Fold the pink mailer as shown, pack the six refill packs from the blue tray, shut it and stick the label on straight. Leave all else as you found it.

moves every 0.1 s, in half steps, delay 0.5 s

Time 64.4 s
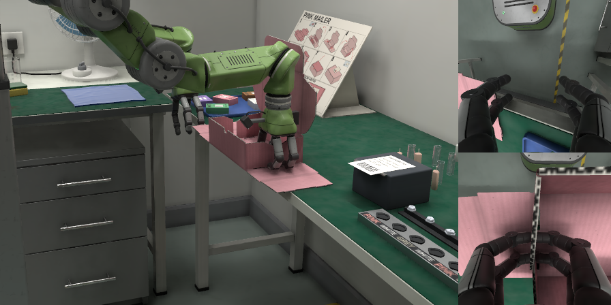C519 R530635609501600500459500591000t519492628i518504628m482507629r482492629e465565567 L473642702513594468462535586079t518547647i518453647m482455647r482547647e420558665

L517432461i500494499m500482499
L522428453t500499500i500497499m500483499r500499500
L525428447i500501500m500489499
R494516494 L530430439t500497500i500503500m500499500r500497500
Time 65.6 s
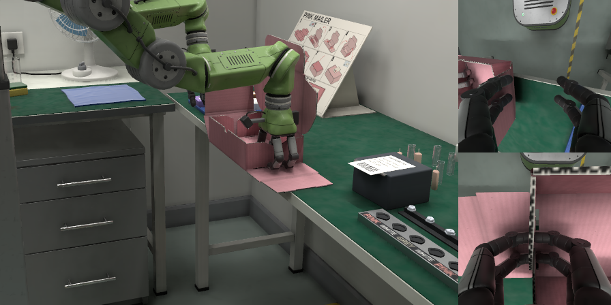C519 R530635609501600501459500591000t519492628i518504628m482507629r482492629e465565567 L489611677515593466463537585068t518542644i518459644m482455646r482541644e418548653

L530538455t500490499i500515496m500511500r500483496
L518544464504500500500t500487498i500518494m500514499r500480494
L509536475513500505500t500483493i500523490m500521493r500477490
L503526486518500508500t500487493i500517491m500518492r500483491
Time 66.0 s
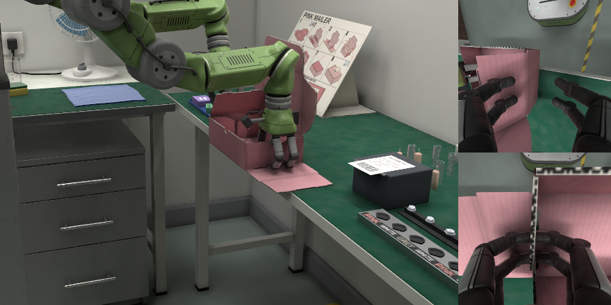C519 R530635609501600500459500591000t519492628i518504628m482507629r482492629e465565567 L504613664517590460464544582057t518537638i518464637m482466638r482537638e425549654

L502524488520500509500t500510498i500486500m500489493r500511498
L503522486522500510500t500509496i500483501m500485493r500510499
L503522486521500512500t500512498i500479502m500481495r500513501
L503516495520500509500t500502498i500487500m500493498r500506500
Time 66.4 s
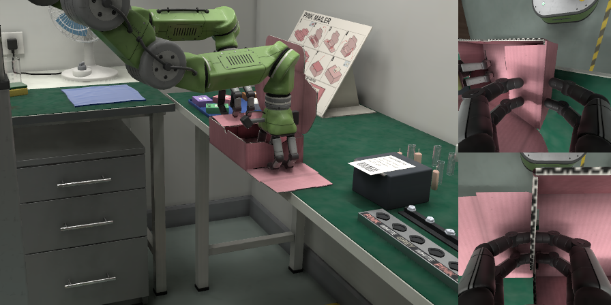C519 R530635609501600501459500591000t519492628i518504628m482507629r482492629e465565567 L508620658517591462464541584026t518524636i518482631m482477637r482523632e428551652

L500514500520500509500t500499500m500500502r500500501
L497514501520500509500t500498500i500498500m500504502r500497501
L497514501520500509500t500496500i500503500m500501502r500494500
L496516503520500509500i500504500r500495500
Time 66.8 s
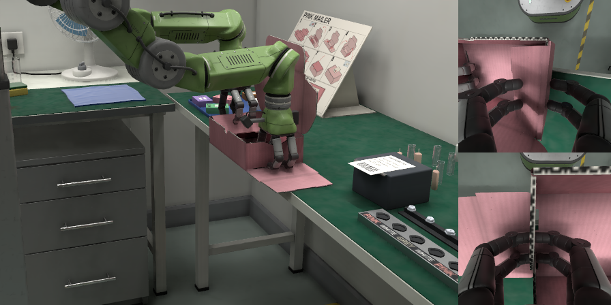C519 R530635609501600501459500591000t519492628i518504628m482507629r482492629e465565567 L509624656510597477461525589046t518532631i518470630m482469629r482531630e430551649

L498514503517500507500i500504500r500495500
L497510505511500504500t500494500r500495500
L497506505505500503500r500495500
L497506505m500501500r500495500
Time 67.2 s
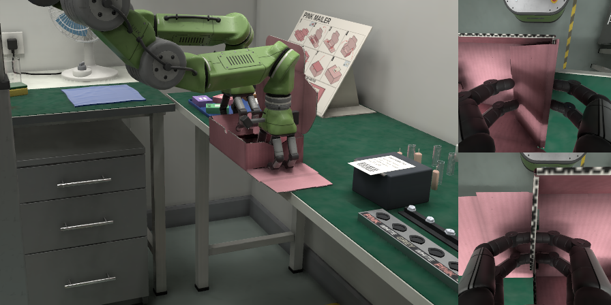C519 R530635609501600501459500591000t519492628i518504628m482507629r482492629e465565567 L509627656504600491460510591051t518531631i518464630m482469630r482530631e432551647

L498504503r500495500
Lr500495500
L499502502r500501500
L499500502t500499500r500501500
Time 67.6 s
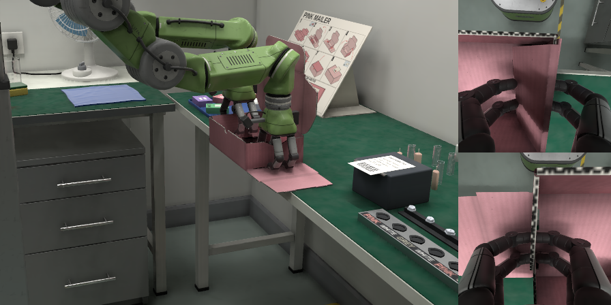C519 R530635609501600501459500591000t519492628i518504628m482507629r482492629e465565567 L508629658500600500460501592041t518525631i518467630m482467630r482524631e433551646

R494510494 L498498503
R494504494 Lt500503500i500501500m500502500r500499500
R494500494 L498496503t500500498i500507498m500507498r500494497
R494496494 L496494503
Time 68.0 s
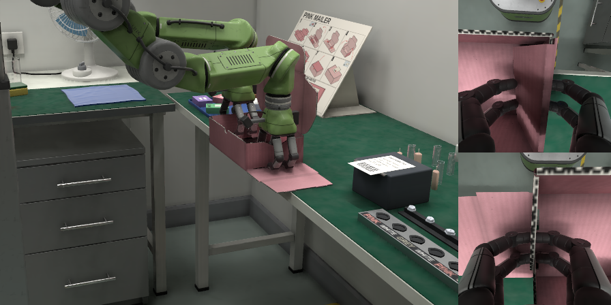C519 R530635609501600501459500591000t519492628i518504628m482507629r482492629e465565567 L508629658500600500460500592040t518523631i518467630m482467630r482521631e433552646

R495496497m500477484r500522484 L494494503r500495498
L496492503t500499500i500504499m500505499
Lt500499500r500497499
L499496502t500498500i500504499m500505499r500496499
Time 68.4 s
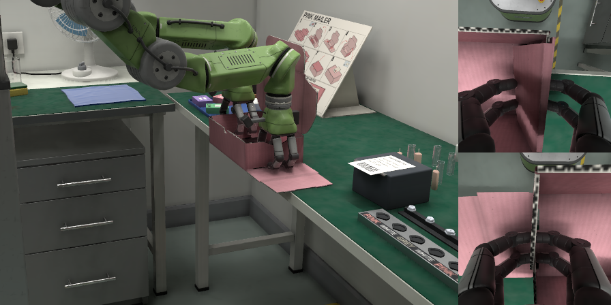C519 R530635609500600500459500591000t519492628i518504628m482507630r482493629e465565567 L508629659500600499460500592040t518524630i518468630m482468630r482520630e433552646

Lt500497500i500505500m500506499r500495499
Lt500496499i500506499m500507498r500494498
Lt500496499i500507499m500507498r500493498
Lt500496499i500507498m500508498r500492497
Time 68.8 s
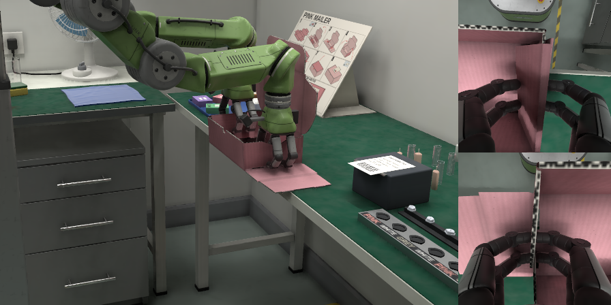C519 R529634609500600500459500591000t519492629i518504628m482507630r482493630e465565567 L507628660500600499460500592033t518522629i518473629m482472629r482517629e433551646

Lt500496499i500507498m500508498r500492497
Lt500496499i500507498m500508498r500491497
R498500499m500477482r500523482 Lt500495499i500507498m500508498r500490496
Lt500495499i500508497m500508497r500489495
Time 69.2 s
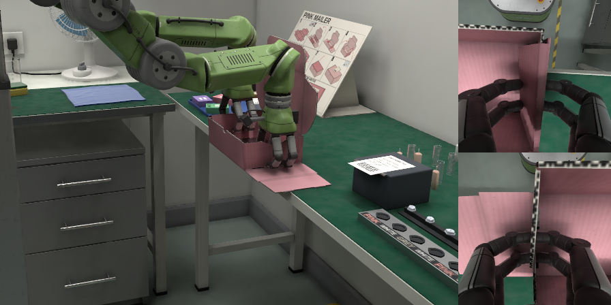C519 R529634609500600500459500591000t519492629i518504628m482507630r482493630e465565567 L507628660500600499460500592025t518518628i518477629m482477628r482514629e432551646

Lt500495499i500508497m500509497r500488495
Lt500495499i500508497m500509497r500487495
Lt500496499i500507497m500508497r500487494
Lt500496498i500508496m500508496r500486493
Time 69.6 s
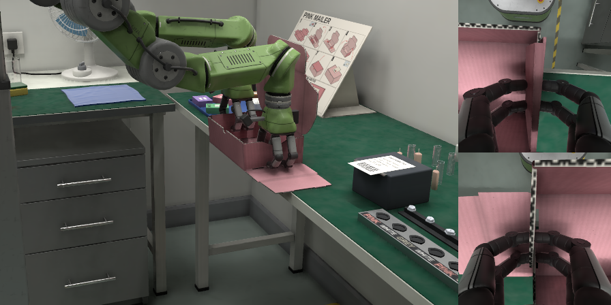C519 R529634608500600500460500591000t519492629i518504628m482507630r482492630e465565566 L507628660500600500460500591013t518513627i518484627m482483628r482510628e432551646

Lm500509495r500485492
Lt500495497i500509495m500510494r500485491
Li500510495m500511494r500484491
L498498499500500500500t500494496i500511494m500512493r500483489
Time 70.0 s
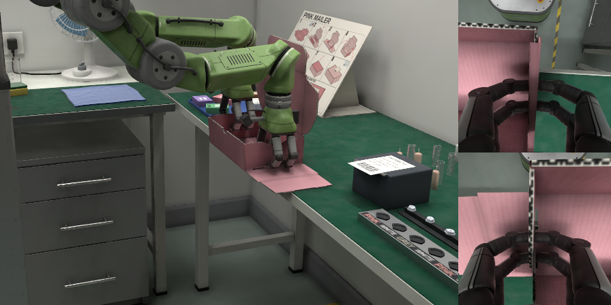C519 R530634608500600500460500592000t519492629i518504628m482507630r482492630e465565566 L507628660500600500459500591005t518509627i518488627m482487628r482508628e432551646

hold
Li500512493m500513492r500482488
Rt499513492i500481487 Lt500493495i500513492m500514491
Li500514492r500481487
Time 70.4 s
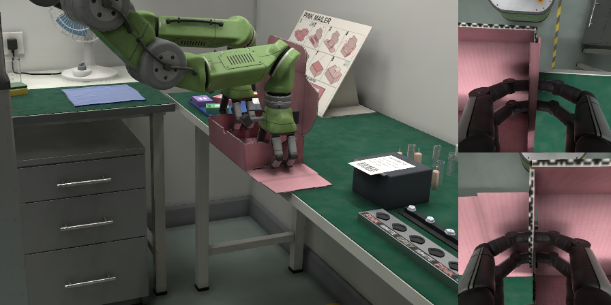C519 R530634608500600500460500592000t519492629i518504628m482507630r482492630e465565566 L507628660500600500459500591005t518508627i518487627m482487628r482508629e432551646

Lt500492495i500514491m500515490r500480486
Li500515491m500516490
Lt500492494i500516490r500479485
Lt500492495i500515491r500480486
Lt500496498i500508496m500508496r500490494
Lt500501500i500501500m500501500r500499500
Li500499500m500499500r500501500
Lt500502500i500498500m500498500r500502500
Lt500502500i500498500m500498500r500502500
hold
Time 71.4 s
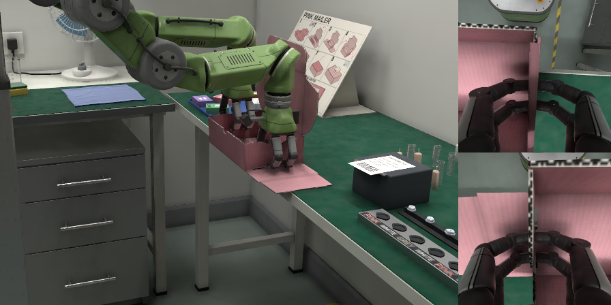C519 R529634608500600500460500592000t518492629i518505629m482507630r482492630e465565566 L507628660500600500459500591005t518509628i518487628m482487628r482508629e432551646

hold
Lt500499499m500501499r500499499
Rt501512492i500481487m500477481r500524481 L500498500507500492500t500503499i500497499m500497499r500502499
L501496498512500482500r500503499
L499494497516502475500t500503499i500497499
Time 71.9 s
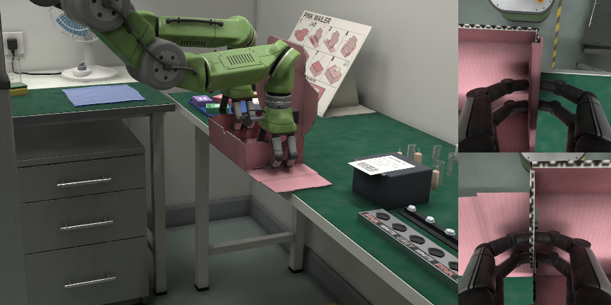C519 R529634608500600500460500592000t518492629i518505629m482507630r482492630e465565566 L507628660500600500459500591011t518512628i518484628m482484629r482511630e432551646

L500492500520502472500t500501500
L502488501524502465500t500503501i500497501m500499501r500506500
L504478500529502457500t500503502i500497502m500500502r500507500
L504472500533504452500t500503502i500497503m500501502r500506501
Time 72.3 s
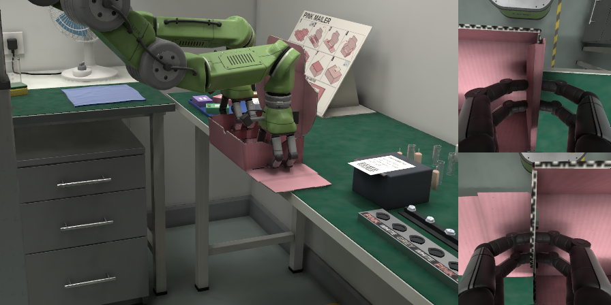C519 R529634608500600500460500592000t519492629i518505629m482507630r482492630e465565566 L508628660506600504459499591016t518514628i518482628m482481628r482513629e428553645

L503474502534506450500t500500502i500496503m500498502r500502502
L502480501534506450500t500500501i500499501m500500501
L498484499532506454500t500497500i500504499m500503499r500497499
L497492496524506465500t500497499i500507498m500505498r500495498
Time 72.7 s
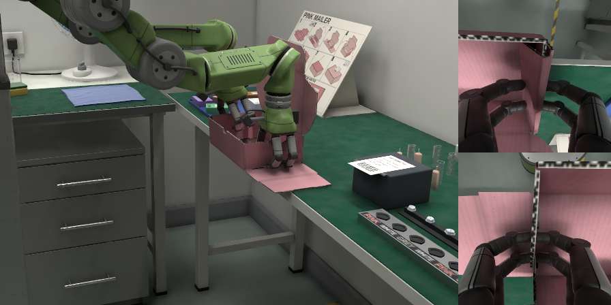C519 R529634608499600500460500591000t519492629i518505629m482507630r482492630e465565567 L509624661531593520460494591024t518517628i518477628m482480629r482518629e413557641

Li500507498r500496498
Lt500497499i500506498m500503499r500497499
Lt500496498i500505498m500503499r500497499
L497504501t500495498i500506498m500504499r500496499
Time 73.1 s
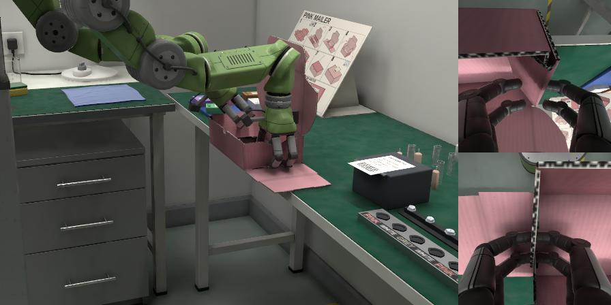C519 R529634608499600500460500591000t519492629i518505629m482507630r482492630e465565567 L511619661560570538460486590027t518518630i518474631m482480630r482520630e397562640

L498512499t500495498i500507498m500504499r500496499
L498518499i500506498r500497499
L498520499t500496499i500506498m500503499r500497499
L496522500t500496498m500503498r500497498
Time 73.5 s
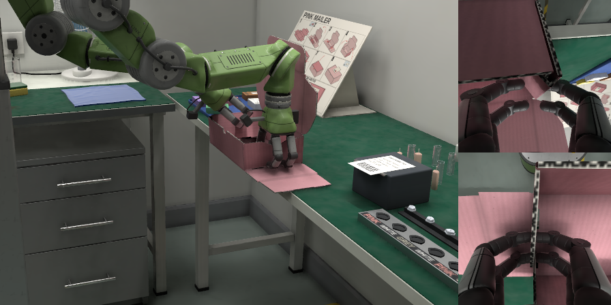C519 R529634608499600500460500591000t519492629i518505629m482507630r482492630e465565567 L511619661566564540460484590021t518516630i518479630m482485628r482516629e394563640

L496528500t500495498i500504499m500504498r500496499
L495536497499500502500i500506497r500495499
L493542496
L491542495t500493499i500507497m500504499r500492501
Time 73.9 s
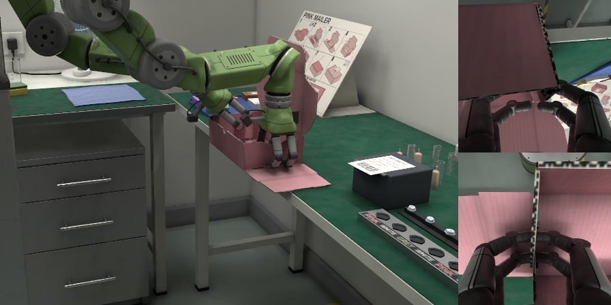C519 R529634608500600500460500591000t519492629i518505629m482507630r482492630e465565567 L511621661566563540460484590014t518513628i518483628m482489627r482513627e395563640

L490542497i500507498m500504499
Lt500493498
hold
L490542497
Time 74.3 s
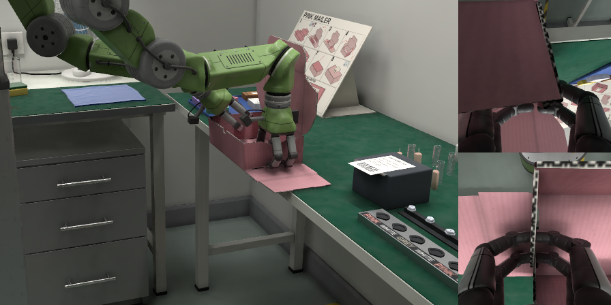C519 R529634608500600500460500592000t519492629i518505629m482507630r482492630e465565567 L512621662567562540460485590010t518512627i518486627m482492626r482513623e396564640

Rt499512493i500482488r500524480
hold
L490534497
L490522497
L490510497
L493498496
L496498495t500491496i500510495m500506497r500491499
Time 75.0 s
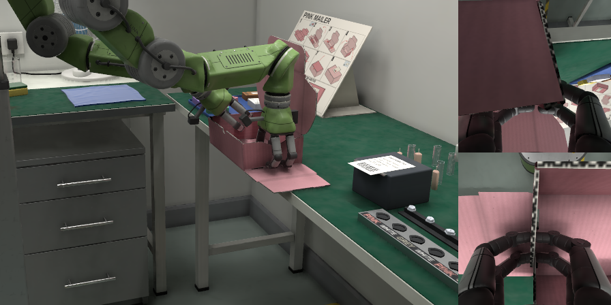C519 R529634608500600500460500592000t518492629i518505629m482507630r482492630e465565567 L512621661568562540460485591010t518512628i518487627m482493626r482513624e396564640

L497504496m500508496r500491498
L499510497t500491496i500508497m500509496r500491498
L499514497
L499520497
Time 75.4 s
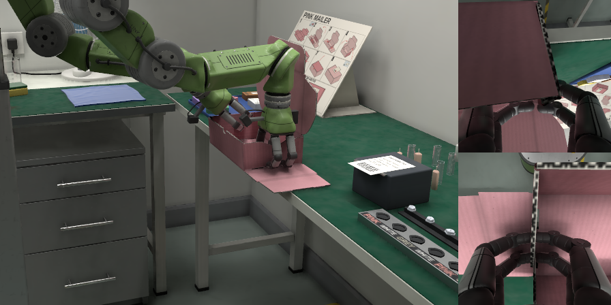C519 R529634608499600500460500592000t518492629i518505629m482507630r482492630e465565566 L511621661567563540460485591009t518511629i518486629m482492627r482511626e395564640

L498526499t500491495i500507497
L498530499i500508496m500508496
L498536499
L498540499
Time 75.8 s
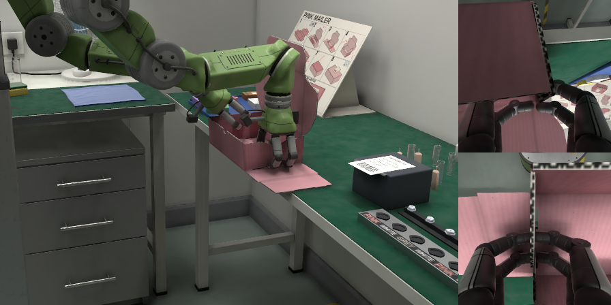C519 R529634608500600500460500592000t518492630i518505629m482507630r482492630e465565567 L511621661567563540460485590005t518510630i518488628m482492628r482510626e394564640

L496546500
L496546500
hold
hold
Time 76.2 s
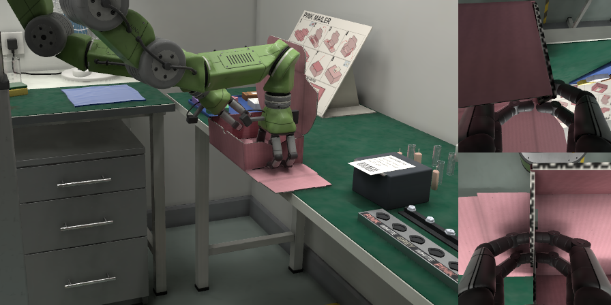C519 R529634608500600500460500592000t518492630i518505629m482507630r482492630e465565567 L511621661567562540460485591005t518510630i518489628m482492628r482510626e395564640

Rt501511493i499483489m499478482r499523481 L496520500
Rt501508495i499487493m499483488r499518487 L496498500t500493497i500506497m500506497r500492499
Rt500503499i500495498m500494497r500507497 L497494501t500498498i500503498m500503498r500497499
Rt499500500i500499500m500500501r500500501 Lt500501499i500500499m500500499r500501499
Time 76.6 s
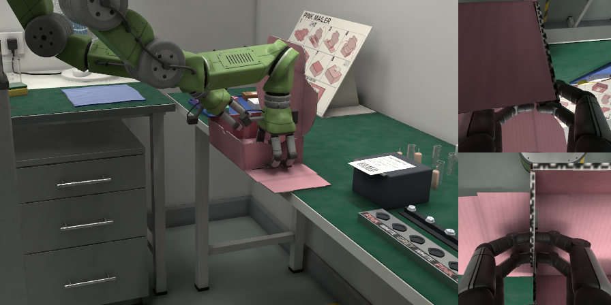C519 R529634608500600500460500592000t518492630i518505629m482507630r482492630e466565567 L511621661568562540460485591006t518511629i518489627m482492627r482511625e395564640

Rt499499499i500501499m500501500r500499500 L499496497t500502499i500499499m500499499r500504500
Rt500498499i500501499m500502500r500498500 Lt500502499i500498499m500498499r500505500
Rt500498499i500502499m500502500r500497500 Lt500502500i500498500m500497500r500505501
Rt500495500i500507500m500507500r500494500 Lt500504501i500497500m500496501
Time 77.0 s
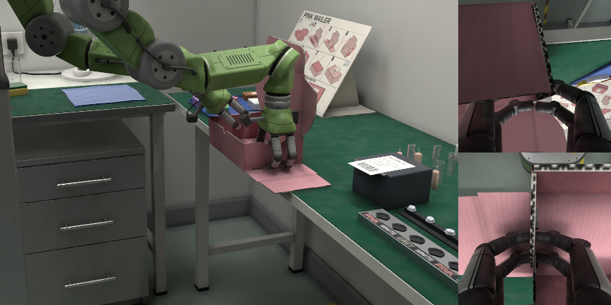C519 R529634608499600500460500592000t519491630i518505630m482507630r482492630e465565566 L511621661566564540461484591006t518510630i518488629m482492628r482507625e394563640

Rt500491500i500512500m500511500r500490500 Lt500503500i500499500m500497500r500501500
Rt500493500i500511501m500509500r500492500 Lt500503500i500498501m500494501r500502502
Lt500502500i500497502m500494502r500503503
Lr500504504
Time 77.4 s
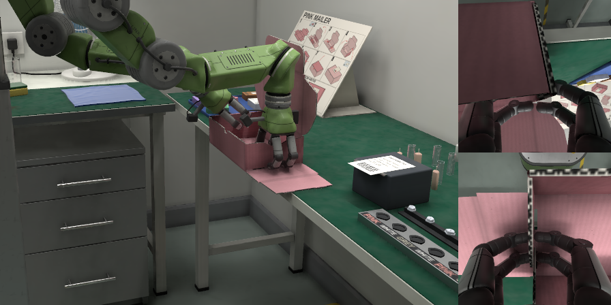C519 R529634608499600500459500591003t518489630i518507630m482509630r482490630e465565567 L511620661566564540460485590011t518513629i518487628m482491627r482512625e394563640

Lt500501501i500497502m500497502
R498492499t500499500i500502500m500502500r500498500 L497500501499500502500r500502502
R498456499t500493501i500507500m500507500r500493500 L497502501491498511500t500501500m500499501
R499418497t500488500i500512500m500512500r500488500 L497506501486498522500r500501501
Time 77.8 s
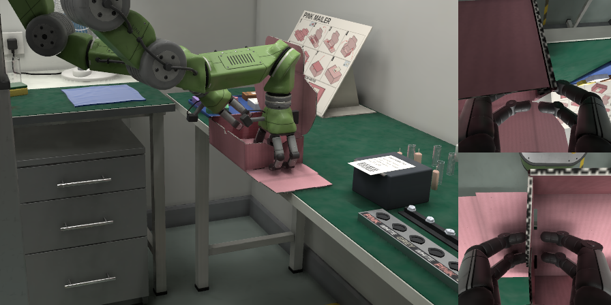C519 R529634608499600500459500591022t518481630i518518630m482518630r482481630e465565567 L511620661566564540460485590017t518517630i518484629m482485628r482515627e394563640

R502402485502500501500t500486505i500516507m500516507r500484507 L500506500483496527500
R503408465505500503500t500486512i500518515m500518515r500482515 L498506499480496528500
R508432436510500506500t500484515i500517514m500517514r500483514 L498506499480496528500
R513458411514502508500i500511509m500511509r500489509 L498508499481496530500
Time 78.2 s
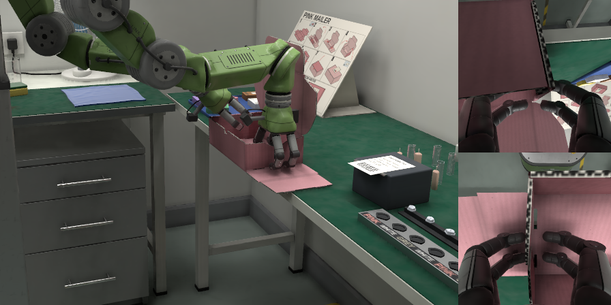C519 R529631608500600500459500591027t518479630i518521631m482521631r482479630e465564566 L511621661564567539460485591020t518518631i518482630m482482630r482517630e395563640

R514474396515502511500i500505503m500505503r500495503 L498510499481498530500
R514480393515500511500t500497501 L498512499480498528500
R510498396516500509500t500499500 L497518498480496528500
R506518398516500509500 L497520501482496529500
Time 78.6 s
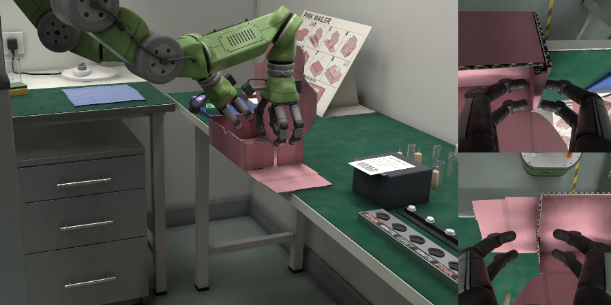C519 R530612601499600505459495591067t518460642i518543644m482543644r482457644e464561563 L510623661548582530460490591021t518519630i518482630m482482631r482518630e404560640

R505532400514500508500 L496524500481498530500
R504538402513500505500 L494526499479500530500
R502544402513500505500 L494528499480500528500
R500540409512500507500 L494526499483498527500
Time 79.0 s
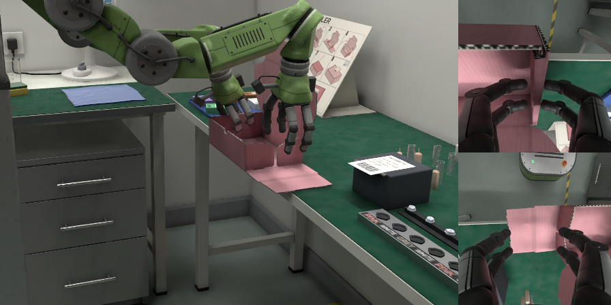C519 R533609580492598517461481590079t518453647i518548647m482547647r482452647e463560554 L509626660529594518460494591021t518519630i518482630m482482631r482518630e415557642

R500524443507500504500 L496514500489498517500
hold
R496498500498500499500
Lt500497500i500503500m500503500r500497500
